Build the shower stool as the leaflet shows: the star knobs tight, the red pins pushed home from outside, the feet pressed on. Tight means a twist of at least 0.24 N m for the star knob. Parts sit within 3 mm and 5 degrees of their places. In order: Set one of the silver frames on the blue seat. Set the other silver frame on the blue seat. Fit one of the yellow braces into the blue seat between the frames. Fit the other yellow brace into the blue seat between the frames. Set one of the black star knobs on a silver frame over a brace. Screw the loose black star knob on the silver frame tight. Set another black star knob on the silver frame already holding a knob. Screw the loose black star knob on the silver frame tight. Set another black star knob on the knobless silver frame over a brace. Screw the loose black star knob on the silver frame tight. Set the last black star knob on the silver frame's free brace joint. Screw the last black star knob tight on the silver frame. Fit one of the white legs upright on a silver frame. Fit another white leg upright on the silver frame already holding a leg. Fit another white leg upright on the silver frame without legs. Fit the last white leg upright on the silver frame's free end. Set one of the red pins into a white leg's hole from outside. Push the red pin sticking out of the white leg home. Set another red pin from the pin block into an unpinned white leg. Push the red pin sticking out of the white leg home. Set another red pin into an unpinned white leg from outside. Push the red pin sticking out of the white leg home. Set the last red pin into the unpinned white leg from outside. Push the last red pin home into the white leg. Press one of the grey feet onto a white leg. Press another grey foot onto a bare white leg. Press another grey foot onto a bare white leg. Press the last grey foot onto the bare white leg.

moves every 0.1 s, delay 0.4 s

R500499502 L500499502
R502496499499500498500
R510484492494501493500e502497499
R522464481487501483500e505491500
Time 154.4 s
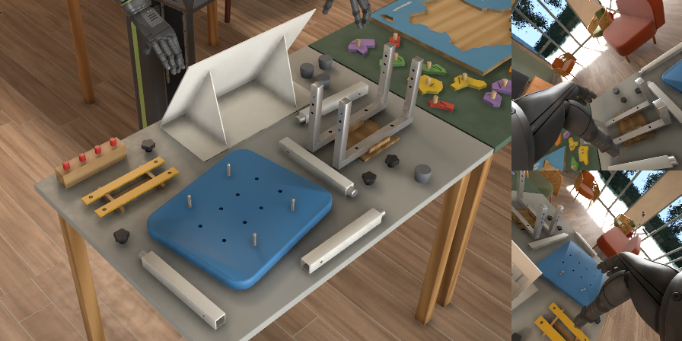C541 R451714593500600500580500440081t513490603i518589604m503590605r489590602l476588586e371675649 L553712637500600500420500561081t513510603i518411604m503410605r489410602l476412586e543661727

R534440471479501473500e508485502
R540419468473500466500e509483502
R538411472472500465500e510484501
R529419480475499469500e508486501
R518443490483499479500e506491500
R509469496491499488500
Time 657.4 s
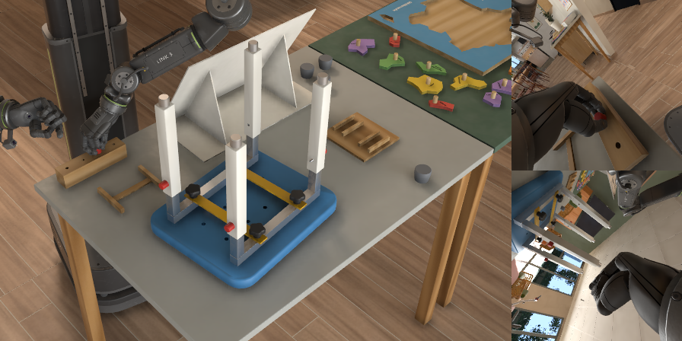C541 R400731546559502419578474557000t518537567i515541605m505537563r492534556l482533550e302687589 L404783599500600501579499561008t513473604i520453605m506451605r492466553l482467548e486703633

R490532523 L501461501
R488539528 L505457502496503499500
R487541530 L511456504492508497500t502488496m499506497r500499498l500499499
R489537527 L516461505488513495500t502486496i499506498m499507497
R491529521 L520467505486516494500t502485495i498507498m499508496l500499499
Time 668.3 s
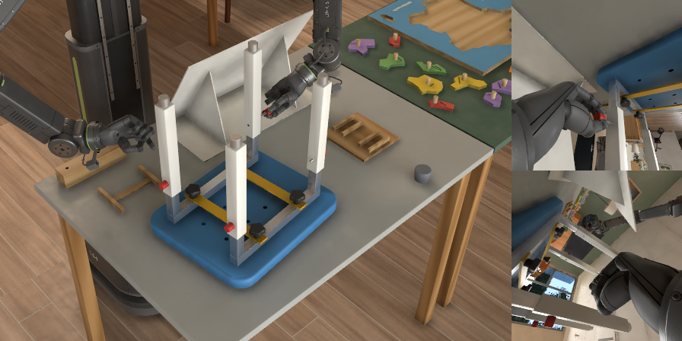C541 R445752564577502437561474574000t518537567i515540605m505537563r492534556l482533550e350696571 L510760607435501424537413466008t513473604i519454605m506451605r491464547l482465543e539690690

L494499495
L492499493
L491499491
L491499491
L491499491
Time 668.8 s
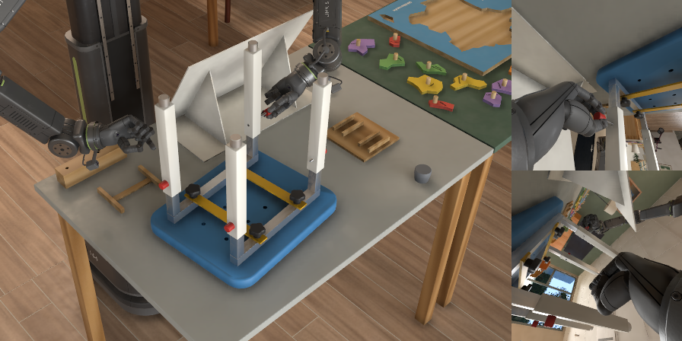C541 R444752563577502437561474574000t518537567i515540605m505537563r492534556l482533550e350696571 L510760607435502424537413466007t514472604i520454605m506451605r491464547l482465543e539690690

L492499493
hold
hold
hold
hold
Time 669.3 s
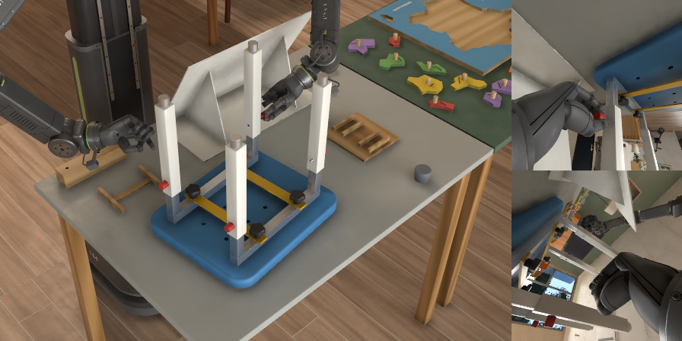C541 R445752563577502437561474574000t518537567i515540605m505537563r492534556l482533550e350696571 L508760605435502424537413466007t514472604i520454605m506451605r491464547l482465543e538690688

L499499500
hold
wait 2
L499499501
hold
hold
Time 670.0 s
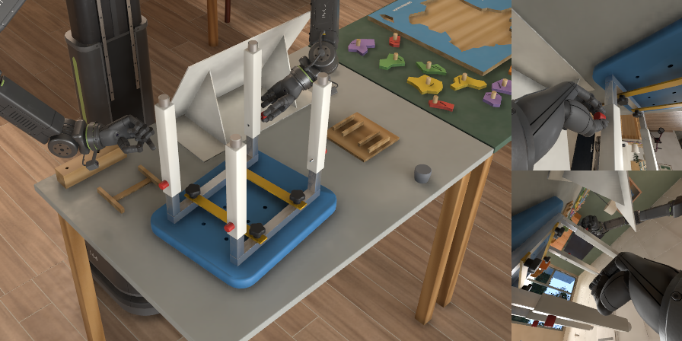C541 R444752563577502437561474574000t518537567i515540605m505537563r492534556l482533550e350696571 L507760604435502424537413466007t514472604i520453605m506450605r491464547l482465543e538690688

hold
Lt500486496
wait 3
Lt500489496i499505498m499507497
Lt500496499i500502499m500503499
Lt500501500i500499500m500499500
Lt500501500
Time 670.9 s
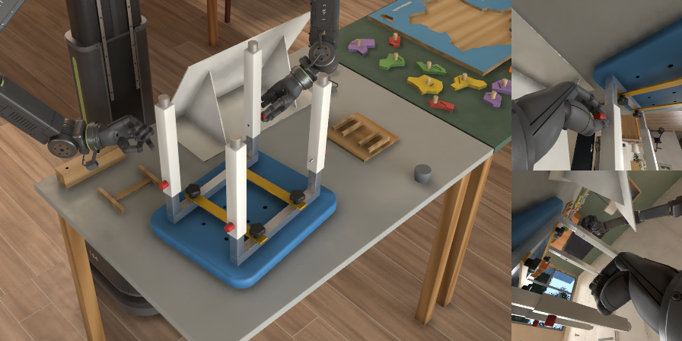C541 R444752563577502437561474574000t518537567i515540605m505537563r492534556l482533550e350696571 L507760604435501424537413466008t513472604i520453605m506450605r491464547l482465543e538690688

Lt500502500i499498500m500498500
Lt500502500i500498500m500498500
Lt500505500i500494500m500495500r500500501l500500501
Lt500508500i500488500m500491500r500500503l500500502
Lt499506500i500490500r500501503l500501502
Lr500502505l501502504
Lr500500503l500501503
Lr500500503
Ll500500501
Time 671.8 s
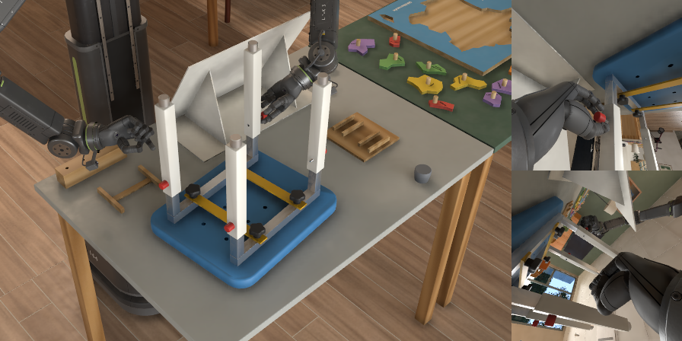C541 R444752563577502437561474574000t518537567i515540605m505537563r492534556l482533550e350696571 L507760604435501424537413466025t513480605i520443605m506442605r491464549l482465544e538690688

Lr500500502l501500501
Ll501500501
L502499504l500500501
L504499506r500500501l500500501
L507498510
L509498513r500501501
L510498514l501500501
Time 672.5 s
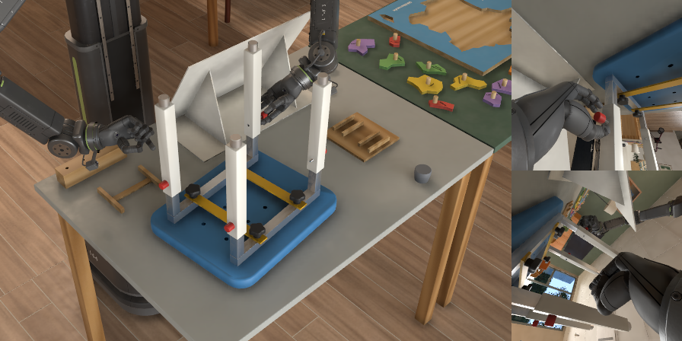C541 R444752563577502437561474574000t518537567i515541605m505537563r492534556l482533550e350696571 L507760604435501424537413466031t513482605i520439605m506439605r491465554l482467548e538690688

L509499513
L506499509
hold
hold
hold
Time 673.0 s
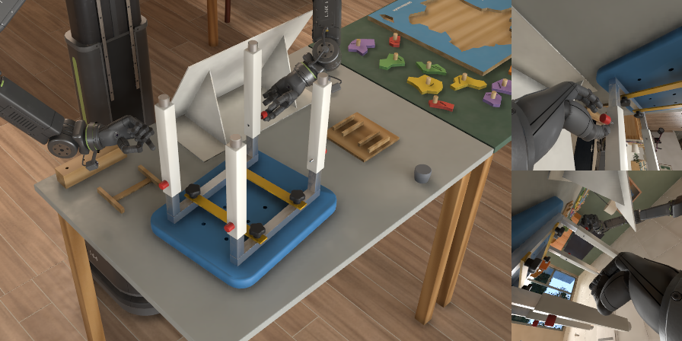C541 R444752563577502437561474574000t518537567i515540605m505537563r492534556l482533550e350696571 L509760607435502424537413466031t513482605i520439605m506439605r491466555l482467549e539689691

hold
Lt510495500i500492501m500497501r500500501
Lt532481495i502473498m500485502r500501511l500501503
Lt542464483i502453486m499458498r498481539l498496521
Lt533451469i501455480m498445486r493438541l491471537
Lt505448462i500469480m498456483r494413512l487438524
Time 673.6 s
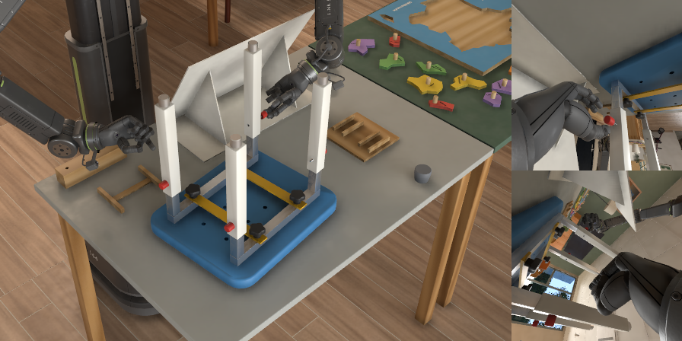C541 R444752563577502437561474574000t518537567i515540605m505537563r492534556l482533550e350696571 L511760610435502424537413466031t513482605i520439605m506439605r491466556l482467550e539689693

Lt490463471r496431487l487438502
Lt490481485i500494494m499492494l490462488
Lt496496497i498505505m499502502r500493493
Lt498510507i493529520m499528513r501516511l499503502
Lt492523512i492557524m500570504r503558515l503528511
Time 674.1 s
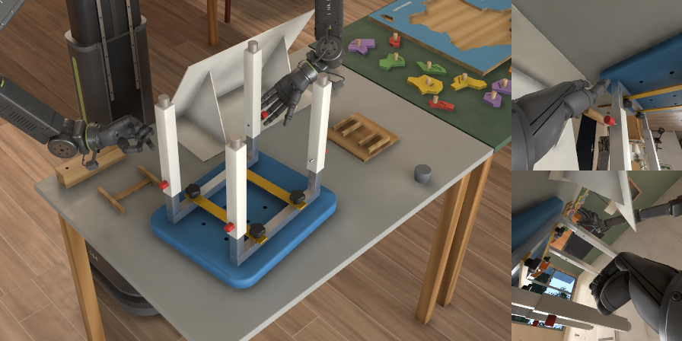C541 R444752563577502437561474574000t518537567i515540605m505537563r492534556l482533550e350696571 L511760610435501424537413466030t557425571i522384586m504380594r485395596l473424588e539689693

Lt483533508i496569513m502577474r506581487l510558498
Lt473538498i499548503m502553458r505564459l513558473
Lt479526495i500522498m502519468r504529462l506535464
Lt487515495i500506498
Lt495506499i500503499m500501496r500501494l503501494
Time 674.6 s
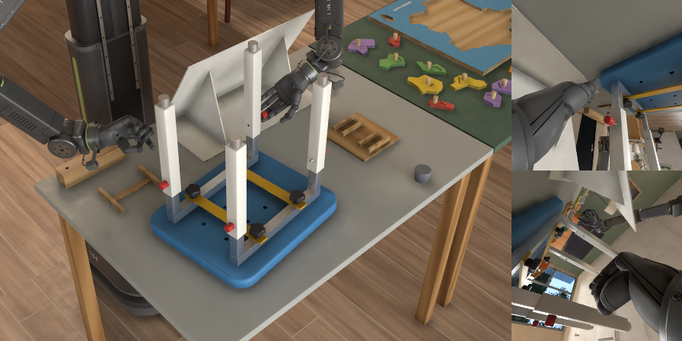C541 R444752563577502437561474574000t518537567i515540605m505537563r492534556l482533550e350696571 L511760610435501424537413466000t544429573i514421607m503429603r487420601l470419586e539689693

Lt497504499i501504499r500500496l501500497
L497500498i501504499m500500499
L494500494i500502499r500499498
L492500492i500501500
L493500492
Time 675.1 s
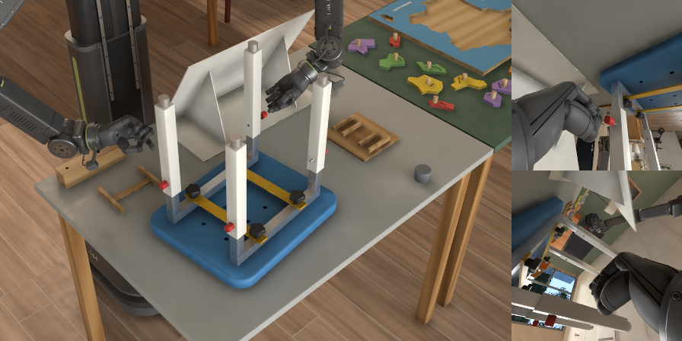C541 R444752563577502437561474574000t518537567i515540605m505537563r492534556l482533550e350696571 L511760610435501424537413466000t520461569i514457605m505464563r492467558l481468552e539689693

L493499493
L493499494
L492498493
L491498491
L490498490i499497501
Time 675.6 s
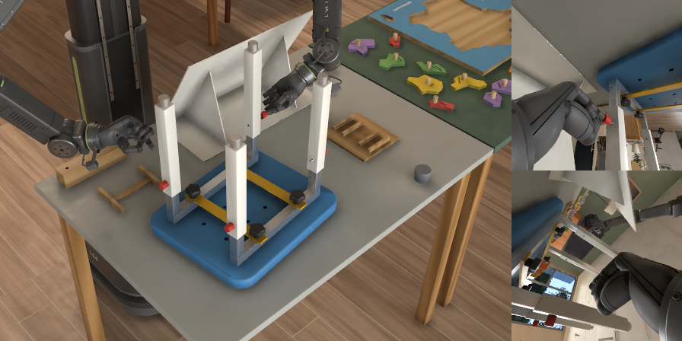C541 R444752563577502437561474574000t518537567i515540605m505537563r492534556l482533550e350696571 L509760607435502424537413466000t518463568i515460605m505464562r492466555l481467550e539690691

L490499490
L490499491i499496501
L491499492i499495502
L493498494i499496501
L494498495
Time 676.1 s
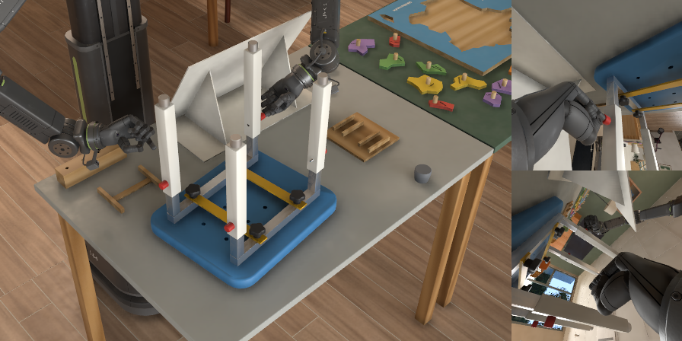C541 R445752563577502437561474574000t518537567i515540605m505537563r492534556l482533550e350696571 L508760605435502424537413466000t518463568i515462604m505464562r492466555l481467550e538690689

hold
Li499496502
hold
Li499495502
Li499497501
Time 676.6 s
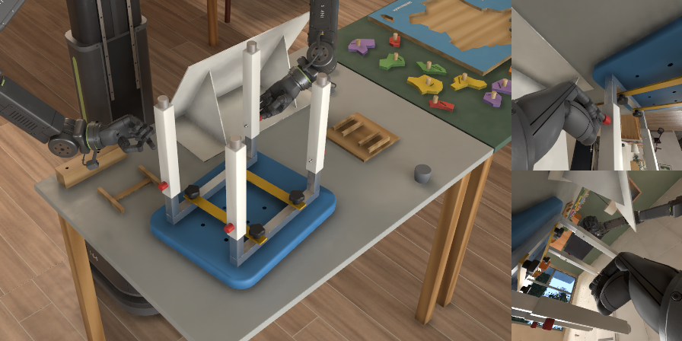C541 R445752564577502437561474574000t518537567i515540605m505537563r492534556l482533550e350696571 L506760603435502424537413466000t518463568i515461604m505464562r492466555l481467550e538691687

Li499496501
Li499496501
L498499500i499497501
L501499503i499496501
L504499507
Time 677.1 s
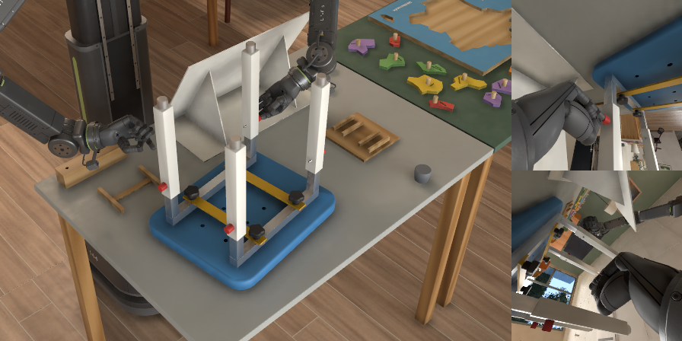C541 R444752563577502437561474574000t518537567i515540605m505537563r492534556l482533550e350696571 L506760603435502424537413466000t518463568i515461604m505464562r492466555l481467550e538691687

L507499511
L509499512i500501500
L506499509i500501500
Li500502500
Li500502499
hold
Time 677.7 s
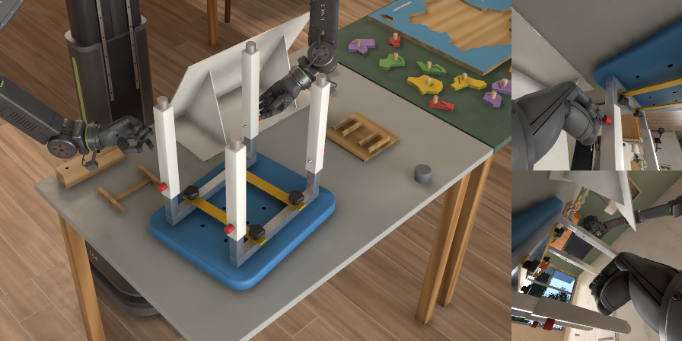C541 R444752563577502437561474574000t518537567i515540605m505537563r492534556l482533550e350696571 L507760604435502424537413466000t518463568i514457605m505464562r492466555l481467550e538690689

hold
L505500507
L510499512i500499500
L513499515
L511499514i500499500e502496508
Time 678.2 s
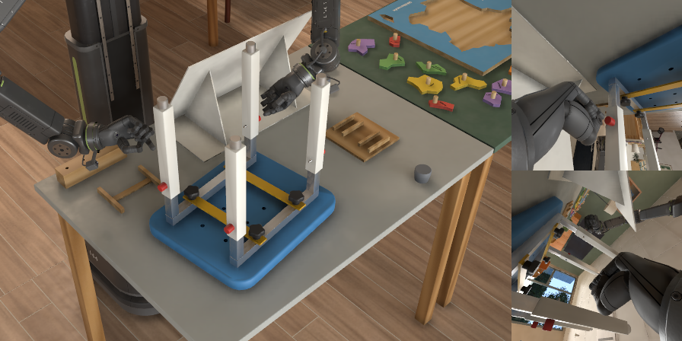C541 R444752563577502437561474574000t518537567i515540605m505537563r492534556l482533550e350696571 L508760606435501424537413466000t518463568i514460604m505464562r492466555l481467550e538690690

L508499510i500499500e502496504
hold
Li500499500
hold
Li500499500
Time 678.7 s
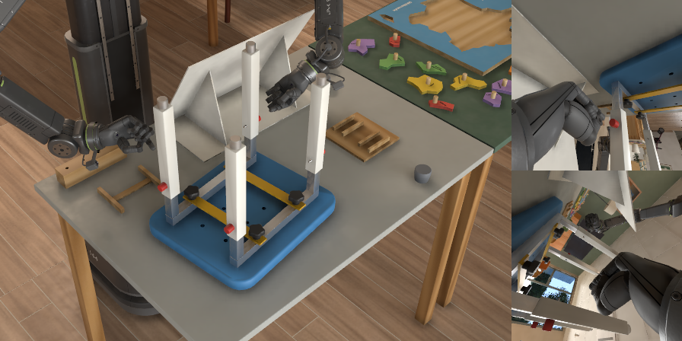C541 R444752563577502437561474574000t518537567i515540605m505537563r492534556l482533550e350696571 L512760610435501424537413466000t518464568i515462604m505464562r492466555l481467550e539690693

hold
Lt500499501i499497501
L499500501t499501514i498484504m500499509r500501504l500500501
Lt497515532i499471505m499488529r500501520l501502512
Lt496535534i500457501m498469539r498481541l499491533
Lt496544521i503464498m499451531r497450541l495464539
Li502475495m500463514r498449525l494446522
Lt499517498i503489497m500477502r500468507l496455503
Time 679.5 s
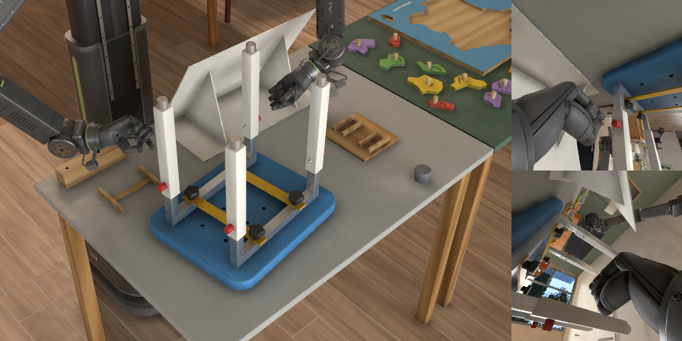C541 R444752563577502437561474574000t518537567i515540605m505537563r492534556l482533550e350696571 L513759611435501424537413466000t518463571i514459605m505464565r492466556l481467550e539689694

Lm500490499r501485498l500479495
Lr500492498l501494497
Lm500497500l500496498
hold
Lr500499500l500498499
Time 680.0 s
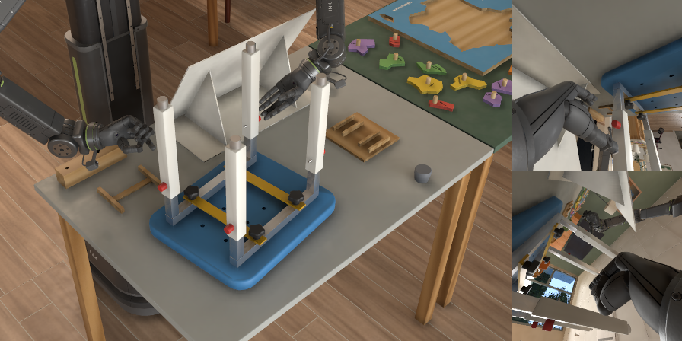C541 R444752563577502437561474574000t518537567i515540605m505537563r492534556l482533550e350696571 L513760611435501424537413466080t513508604i516415605m504416606r489418604l476420590e539689694

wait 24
L508501509502496503500t500492501i500505500m500505500r500506500l500503502
L516503517505492506500
L526505526508488509500i500503500m500505500r500505500
L531506531509485511500i500499499m500505500r500504500l500503502
L534506534510483513500i500497498l500504502
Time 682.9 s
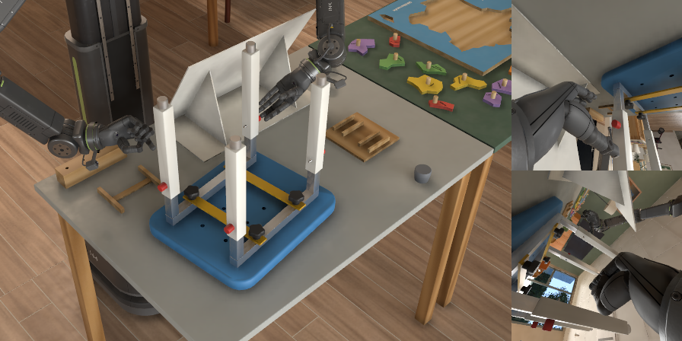C541 R444752563577502437561474574000t518537567i515540605m505537563r492534556l482533550e350696571 L513760611435501424537413466081t513510603i517413605m504410605r489410602l476412586e539689694

L535507535511482513500m500503500
L534506535511482514500t500495501i500495499m500501500r500501500
L532506534511482513500t500499500i501494498e499500518
L529505532511483513500i501497498
L525505530511483513500t500502500i500500499
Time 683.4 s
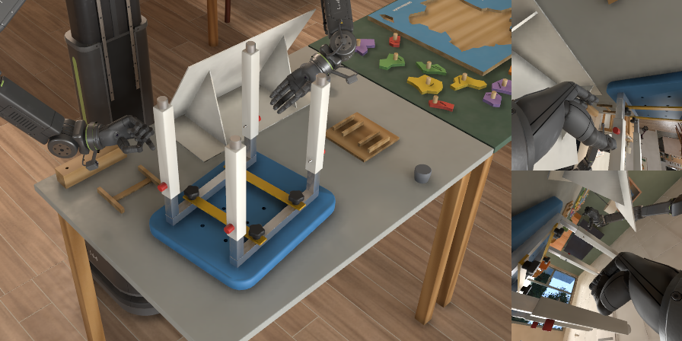C541 R444752563577502437561474574000t518537567i515540605m505537563r492534556l482533550e350696571 L522761620446502416551421465071t513502604i517421607m504417605r489417602l476416588e539690702

L521505528511483513500i500499499
L519504527511482513500
L516503525511482513500i500497498
L513503524511482514500t500498500i500493498m500501500
L510502522510482514500t500492501i500496499m500502500
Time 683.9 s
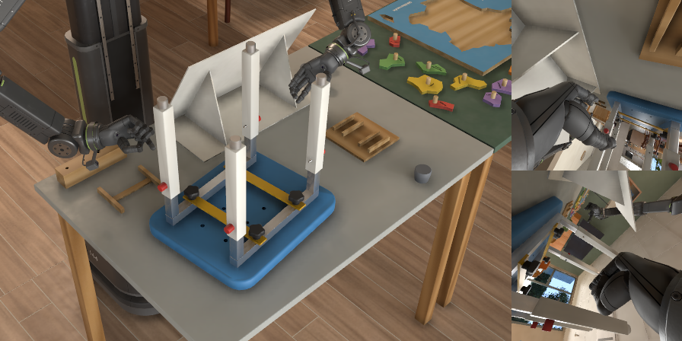C541 R444752563577502437561474574000t518537567i515540605m505537563r492534556l482533550e350696571 L537765635471509405576441471069t513501604i518420607m504419605r489419602l476419589e539690711

L508502522510482513500t500486501i501500500m500504500
L506501520511483513500t501485501i500503501m500504500
L504501519511483513500t500507499i500499499m500498500
L502501518511483513500
L501501518511482513500i500496498
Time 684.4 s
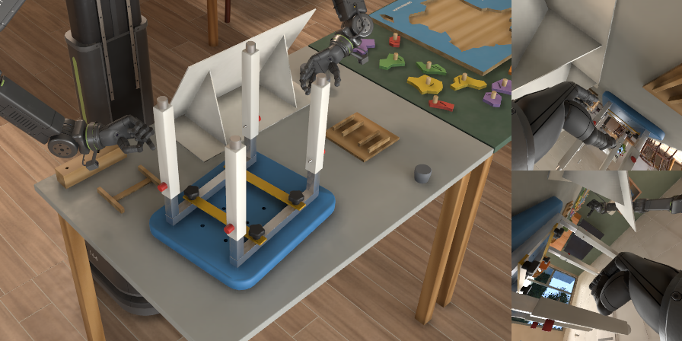C541 R444752563577502437561474574000t518537567i515540605m505537563r492534556l482533550e350696571 L545767645494522403591462486068t513499605i517419607m504420605r489419602l476419589e537688719

L500500517511482514500i500499499
L499500517511482514500
L499500516511483514500i500501500
L499500516511483513500
L500500516511483513500
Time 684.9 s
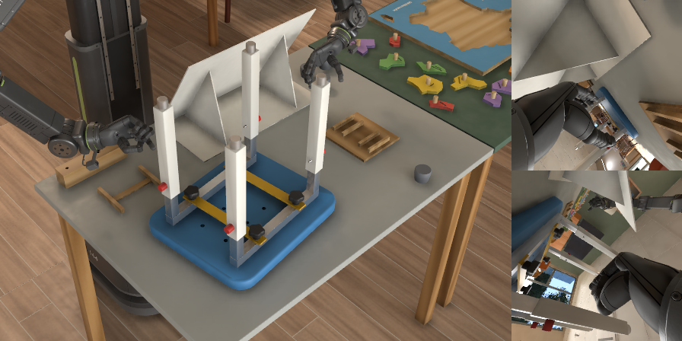C541 R444752563577502437561474574000t518537567i515540605m505537563r492534556l482533550e350696571 L548768653513538408598481506069t513500605i518419606m504419605r489419602l476419589e536685727

L500500516511483513500
L500500516511482513500
L500501516511482513500
L500501515511482513500
L500500515511483514500
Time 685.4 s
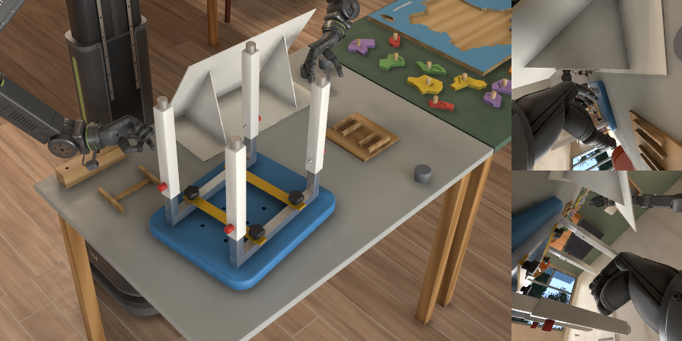C541 R444752563577502437561474574000t518537567i515540605m505537563r492534556l482533550e350696571 L548769661526556421595498530070t513502604i518419605m504419605r489419602l476419589e534681734

L500500515510483514500
L500500515511483513500
L500501515511482513500
L501500515511482513500
L501501515511482513500
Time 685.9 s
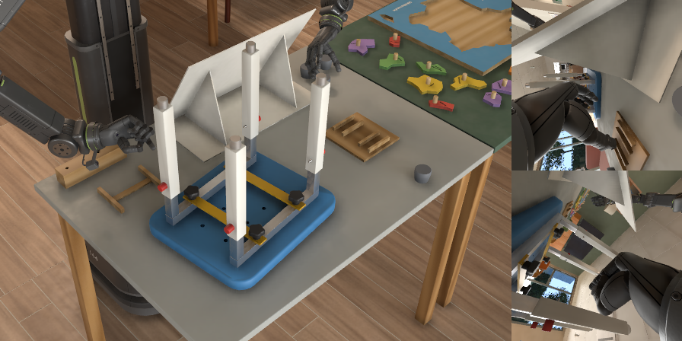C541 R444752563577502437561474574000t518537567i515540605m505537563r492534556l482533550e350696571 L548770668532573440583509555070t513502604i518419605m504419605r489419602l476419589e532677739

L501501515511483513500
L501501515511483513500
L502501516511482514500
L502501515511482514500
L502501515511482514500
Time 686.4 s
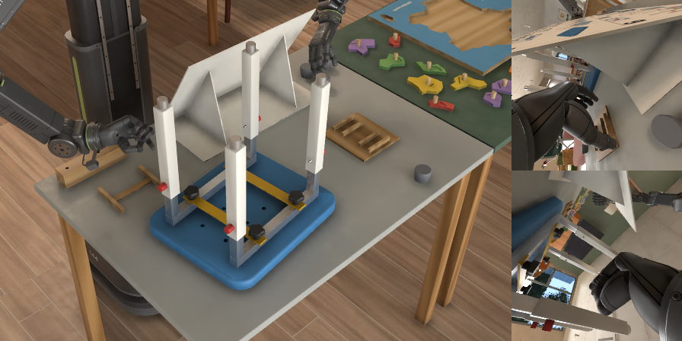C541 R444752563577502437561474574000t518537567i515540605m505537563r492534556l482533550e350696571 L549771675529587461563514576070t513502604i518419605m504419605r489419602l476419589e530674743

L502502515511482513500
L502504516511482513500
L502508515511483513500
L502513514510484512500
L501519510507489509500
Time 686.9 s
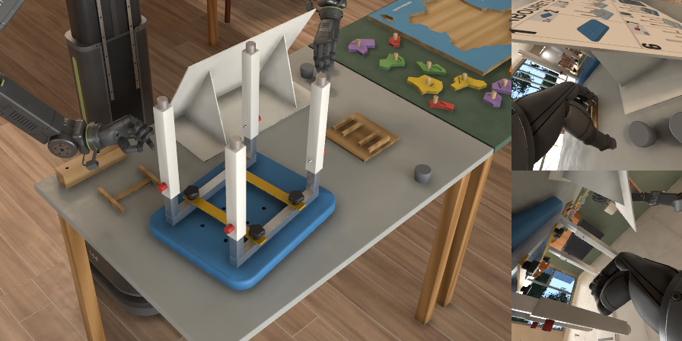C541 R444752563577502437561474574000t518537567i515540605m505537563r492534556l482533550e350696571 L549772682517597482539511591070t513502604i518419605m504419605r489419602l476419589e529672746

L500521506504493505500e506510489
L499516502e503510493
hold
hold
hold
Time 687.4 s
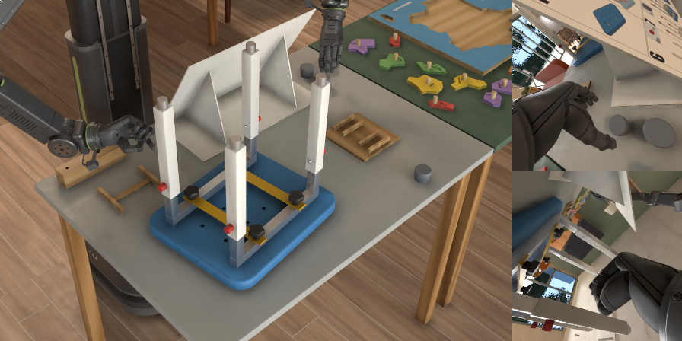C541 R444752563577502437561474574000t518537567i515540605m505537563r492534556l482533550e350696571 L550776688502600498515501599070t513502604i518419605m504419605r489419602l476419589e529672745

hold
L498504500t500497500i500502500m500503500r500503500l500501500
L497509500t500495500i500504500m500505500r500506500l500503501
L497513500t500495500i500504500m500505500l500501501
L498514500t500495500i500504500m500505500r500505500l501505502
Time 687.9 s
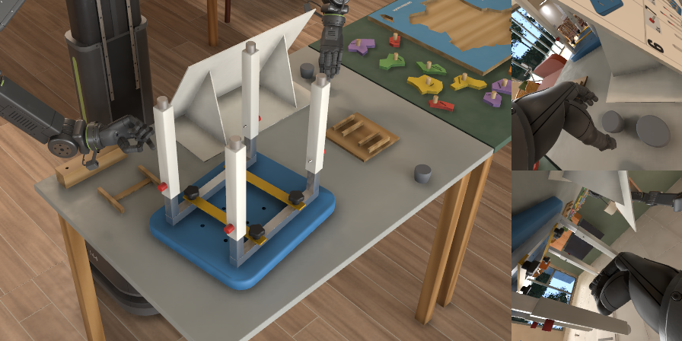C541 R444752563577502437561474574000t518537567i515540605m505537563r492534556l482533550e350696571 L550781689500600500512500599070t513502604i518419605m504419605r489419602l476419589e530675743

L498514500t500495500i500504500m500505500r500505500l501510502
L499513500t500495500i500504500m500505500r500505500
L499512501500501499500t500495500i500504500m500505500r500505500
L499510501t500496500i500504500m500505500r500505500l500504500
Lt500496500i500505500m500505500r500505500l500504500
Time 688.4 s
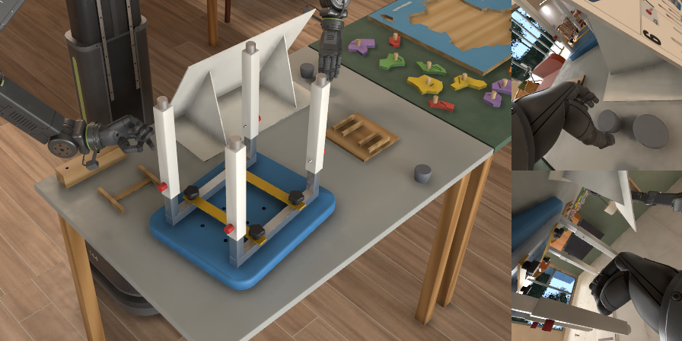C541 R444752563577502437561474574000t518537567i515540605m505537563r492534556l482533550e350696571 L549784688500600500513500599060t513496604i517424605m504425605r489425602l476421590e531677741

Lt500496500i500505500m500505500r500505500l500504500
L499500500t500496500i500505500m500505500r500505500l500504500
Lt500496500i500505500m500505500r500505500l500504500
Lt500496500i500505500m500505500r500505500l500504500
Lt500501500i500505500m499500500r500505500l500504500
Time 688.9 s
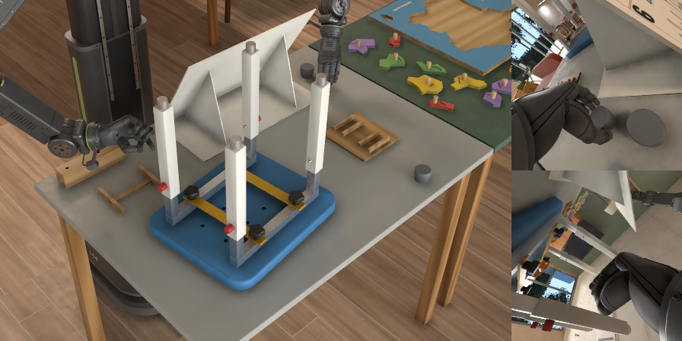C541 R444752563577502437561474574000t518537567i515540605m505537563r492534556l482533550e350696571 L549789689500600500513500599046t513490604i517430605m504433605r490433602l477433592e532681739

Li500503500m500499500r500505500l500504500
Lt500492499i500503499m500502499r500503500l500502500
Lt501484498i500505499m500505499r500501500
Lt501487498i500504499m500504499
Lt501488498i500506499
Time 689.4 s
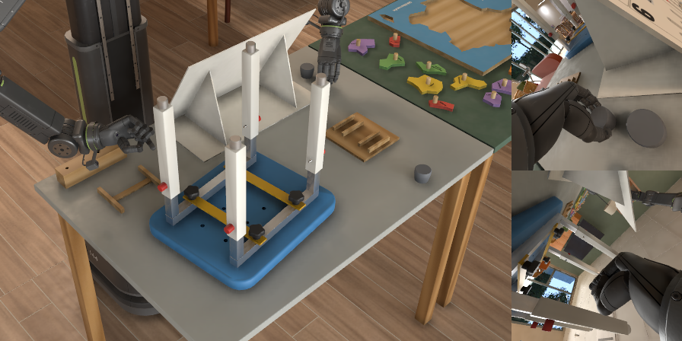C541 R444752563577502437561474574000t518537567i515540605m505537563r492534556l482533550e350696571 L549789688500600500513500599037t513487605i517437606m503437606r490440602l477439592e532681738

Li500507499m500505499
L500493500
L500482499t500489498
L500469493500501501500
L500458483500503501500
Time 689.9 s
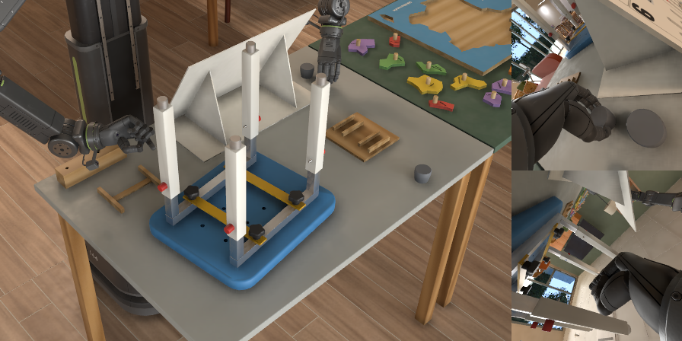C541 R444752563577502437561474574000t518537567i515540605m505537563r492534556l482533550e350697571 L549790688500600500513500599035t513485604i518437605m503437605r490443602l477441592e532681739

L501451471499506502500
L502449461499508502500t500487498
L503449455499509503500t500486497i499508498e502490497
L504449452499510503500t501484496i499509498m501506498
L504449451499510503500t501483496i500510498
